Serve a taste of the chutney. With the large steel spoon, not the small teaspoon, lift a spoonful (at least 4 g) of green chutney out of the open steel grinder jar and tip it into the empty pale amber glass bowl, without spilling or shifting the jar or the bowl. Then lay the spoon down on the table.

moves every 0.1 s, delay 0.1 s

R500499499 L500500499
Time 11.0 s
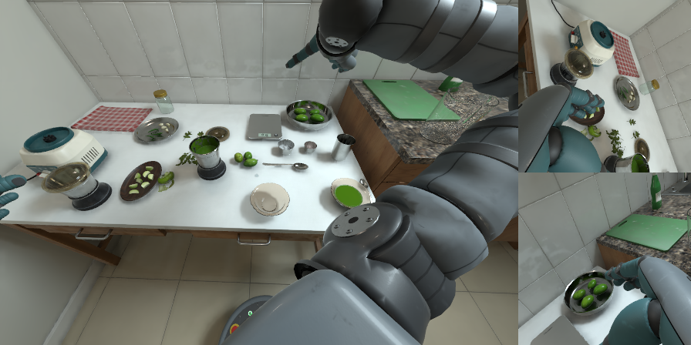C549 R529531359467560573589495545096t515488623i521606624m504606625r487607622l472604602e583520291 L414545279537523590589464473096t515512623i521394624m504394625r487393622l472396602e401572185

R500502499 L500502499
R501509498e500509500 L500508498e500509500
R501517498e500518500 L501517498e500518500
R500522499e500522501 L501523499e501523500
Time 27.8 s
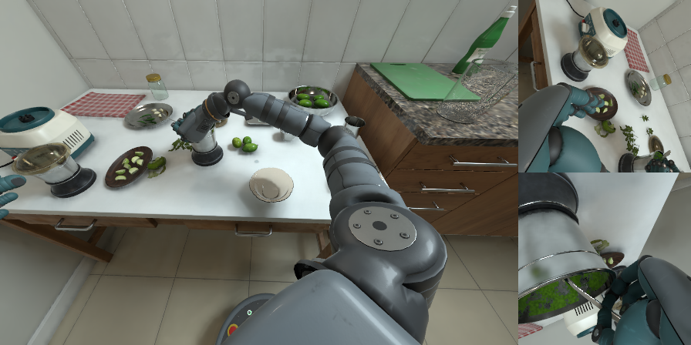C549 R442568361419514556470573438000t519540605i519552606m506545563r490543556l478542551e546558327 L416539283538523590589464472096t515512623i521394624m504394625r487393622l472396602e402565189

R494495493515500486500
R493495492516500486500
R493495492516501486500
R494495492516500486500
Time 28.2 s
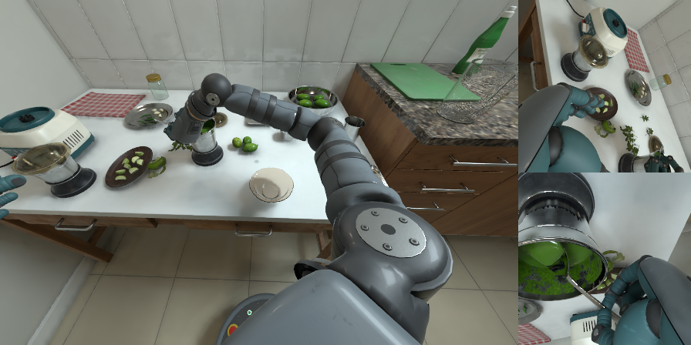C549 R439566359422517560485588455000t519540605i519552606m506545563r490543556l478542551e539554328 L416539283538523590589464472096t515512623i521394624m504394625r487393622l472396602e402565189

R494495493516500485500e478485502
R495495494516500485500e477486501
R495496494515500486500
R496498494515500486500
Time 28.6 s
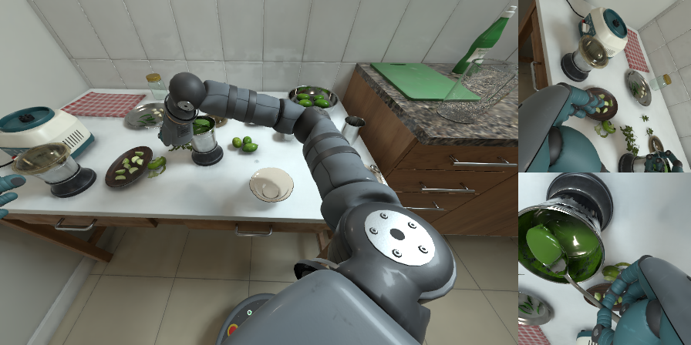C549 R437564356426519565506597478000t519540605i519552606m506545563r490543556l478542551e530548329 L416538283538523590589464472096t515512623i521394624m504394625r487393622l472396602e402565189

R496499495515500486500
R497501496514500487500
R499503497512500488500
R500505498510500488500
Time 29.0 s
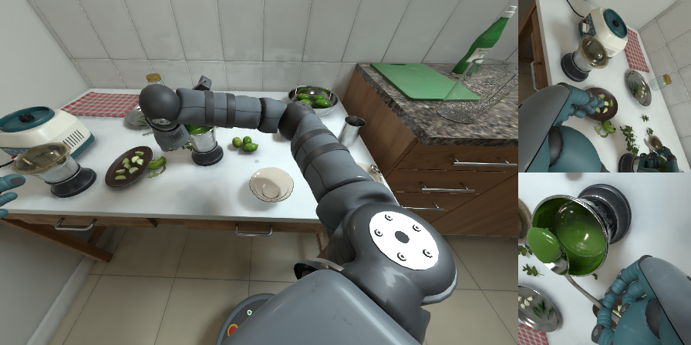C549 R435564354430519569528596502000t519540605i519552606m506545563r490543556l478542551e521545329 L416538283538523590589464472096t515512623i521394624m504394625r487393622l472396602e402565189

R500505498509500490500
R501503499507500493500
R502502500504500496500
hold
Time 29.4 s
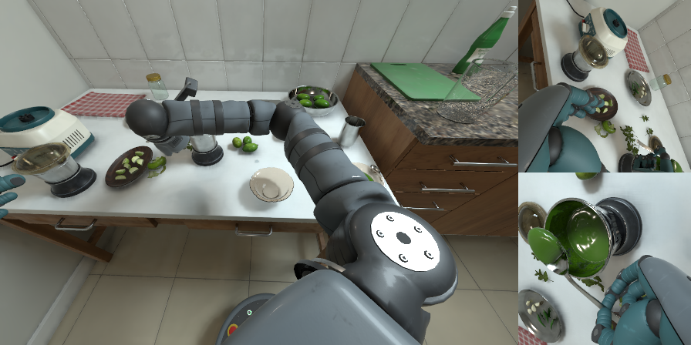C549 R435566354433520572541590513000t519540605i519552606m506545563r490543556l478542551e516544328 L416538283538523590589464472096t515512623i521394624m504394625r487393622l472396602e402565189

hold
R501500499500500500500
hold
hold
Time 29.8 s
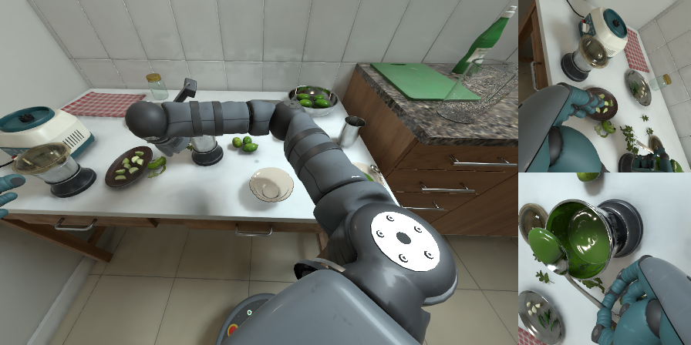C549 R435567354433520572542590514000t519540605i519552606m506545563r490543556l478542551e516544327 L416538283538523590589464472096t515512623i521394624m504394625r487393622l472396602e402565189

hold
Rt501513492i503487492
hold
hold
